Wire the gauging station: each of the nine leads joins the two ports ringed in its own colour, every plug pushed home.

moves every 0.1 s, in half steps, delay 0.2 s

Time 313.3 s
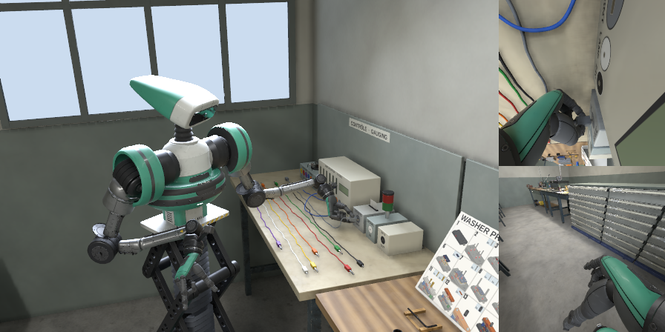C517 R450689524543580458430500429072t515488623i515606624m506543574r490540566l478539560e366668573 L603699673572514432524403506001t506461622i515437627m507455563r490457556l478459551e495666678

L516494497
hold
hold
L517494498497498497500
L520492501
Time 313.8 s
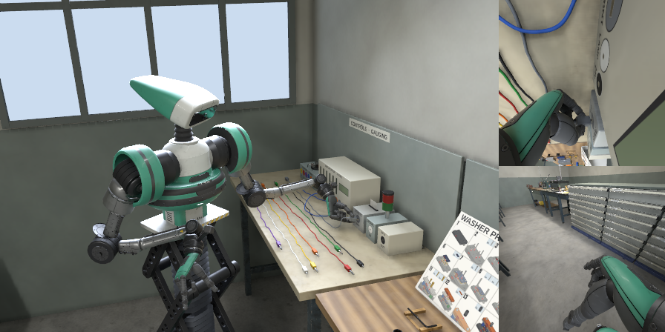C517 R451689524543580458430500429072t515488623i515606624m506543574r490540566l478539560e366668573 L603699674572514432524403506001t506461622i515437627m507455563r490457556l478459551e495666678

L521490497497498497500
L523488490
L522490492
L520492496
hold
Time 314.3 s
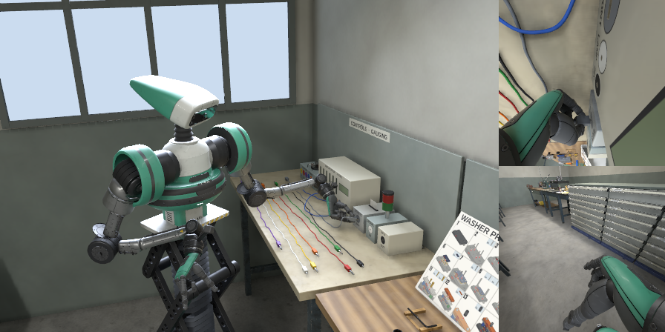C517 R450689524543580458430500429072t515488623i515606624m506543574r490540566l478539560e366668573 L604699674572513432525403508000t505460621i515435627m507455563r490457556l478459551e496666678

hold
hold
hold
L521494497492498494500i509546475
L524494500486498493500
L525492492
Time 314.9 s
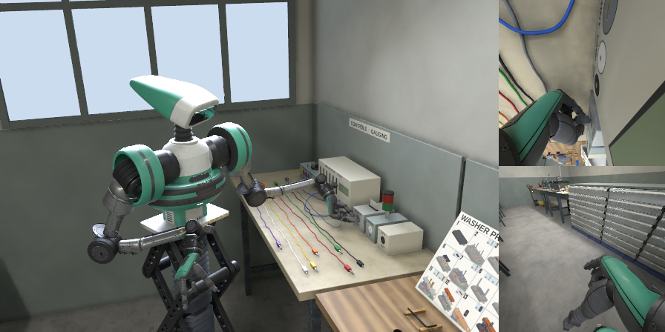C517 R450689524543580458430500429072t515488623i515606624m506543574r490540566l478539560e366668573 L604699674572513432525403508000t505460621i515435627m507455563r490457556l478459551e496666678

L524488482
L524484482
L523482490
L524484498
L522488504
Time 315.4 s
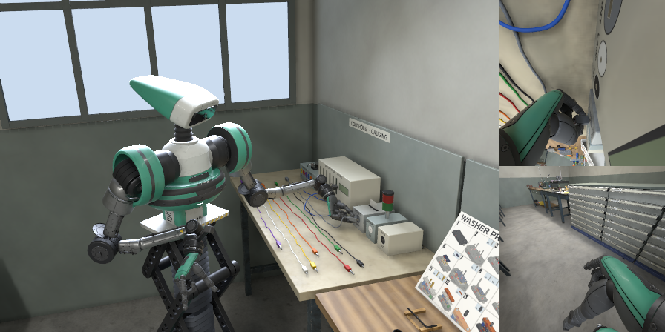C517 R450689524543580458430500429072t515488623i515606624m506543574r490540566l478539560e366668573 L604698674572509431524404513000t504458621i516433627m507455563r490457556l478459551e497666677

L521492500
L520494493
L515494490499498493500
L511496488
L511496491499498493500
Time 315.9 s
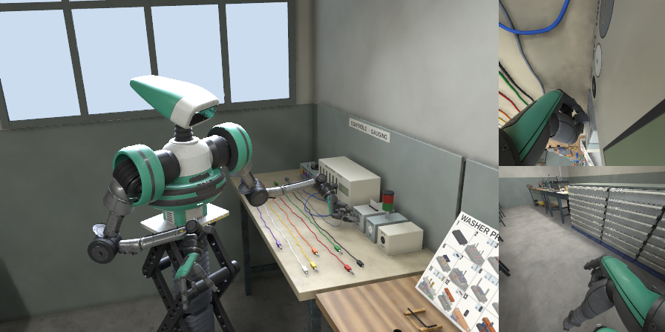C517 R450689524543580458430500429072t515488623i515606624m506543574r490540566l478539560e366668573 L605698675572509431524404513000t505457620i515431627m507455563r490457556l478459551e497666678

hold
L515494495
hold
Lt512474487i508547477l500499500
L509494495t511480491i506541483
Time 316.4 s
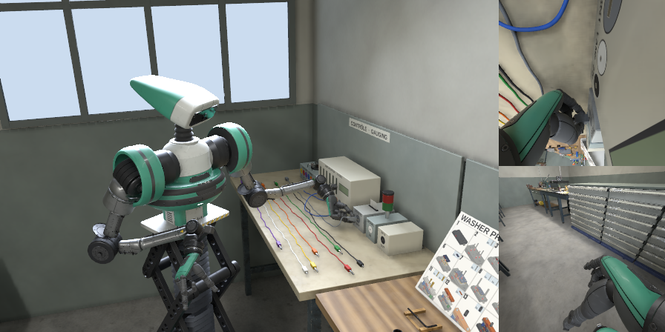C517 R451689524543580458430500429072t515488623i515606624m506543574r490540566l478539560e366668573 L604698674572507431522403513000t506457621i516432627m507455563r490457556l478459551e496666677

L505494493t511484494i505537486
L500494494t511487495i505534488
L498492494t510487496i504530490
L495492494t508487496i503527491
L492496494t506485496i504525492
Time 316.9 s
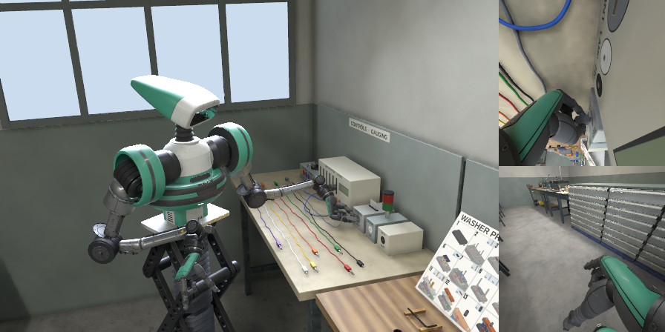C517 R451689524543580458430500429072t515488623i515606624m506543574r490540566l478539560e366668573 L603698673573507432521403513003t509463623i515435627m507455562r489457556l478458551e495667677

L489498496t505485495i504523492
L487500498
L487500498t504484495i503520493
L489500496
L493500498i503519494
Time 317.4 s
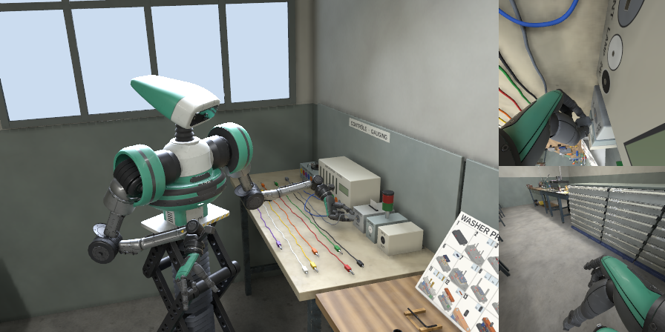C517 R451689524543580458430500429072t515488623i515606624m506543574r490540566l478539560e366668573 L601697672573506432520403514005t512467625i515439626m507455562r489457556l478458551e492668676

hold
hold
Lt504484495
Lt504482494i504521492
Lt504479493i504523491
Li504524491
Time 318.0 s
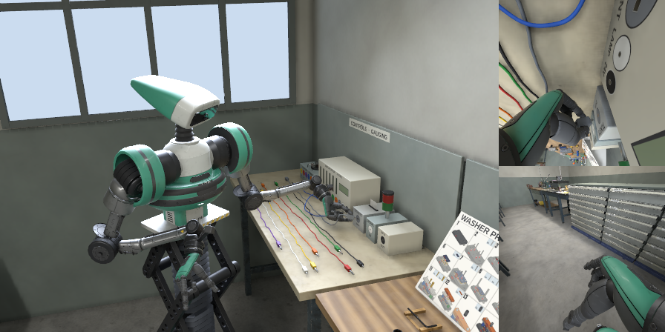C517 R451689524543580458430500429072t515488623i515606624m506543574r490540566l478539560e366668573 L600697672573506432520403514005t512467625i515439627m507455562r489457556l478458551e491668676

Lt505479493
hold
hold
L485498497
L471498494503500500500
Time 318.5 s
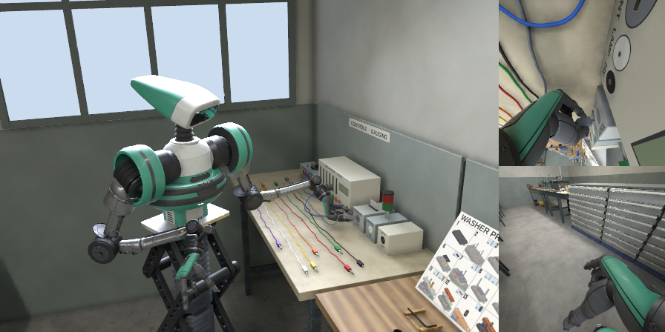C517 R451689524543580458430500429072t515488623i515606624m506543574r490540566l478539560e366668573 L600697672573506432520403514005t512467624i517440627m507455562r489457556l478458551e491668676

L464498492511502498500
L467496492522506494500
L475496493529510494500
L482496494533512492500
L490496495535514491500
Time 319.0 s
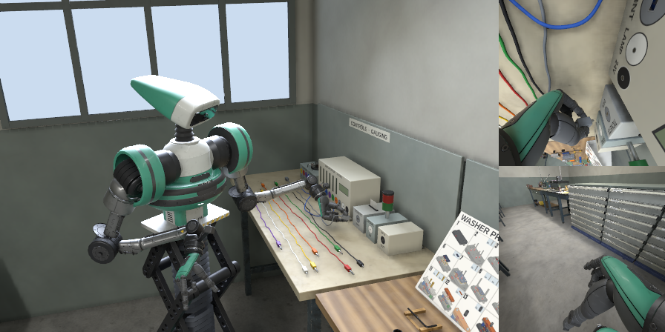C517 R451689524543580458430500429072t515488623i515606624m506543574r490540566l478539560e366668573 L593697670572511431518402503005t512467624i517440627m507455562r489457556l478458551e482670676

L493496495535514491500
L493496495536512493500
L493494495536510493500e482490519
L493494495535512491500
L493496495535512491500
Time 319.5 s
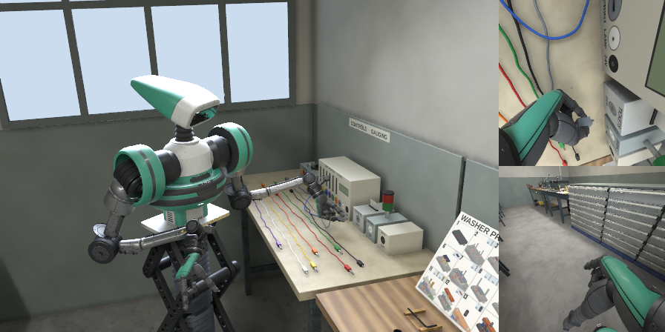C517 R451689524543580458430500429072t515488623i515606624m506543574r490540566l478539560e366668573 L590697669565528429509405471005t512467624i517440627m507455562r489457556l478458551e477668679

L495496494535512491500
L495496494536512493500
L495496494536512493500
L496498493535510491500
L496500493535510491500
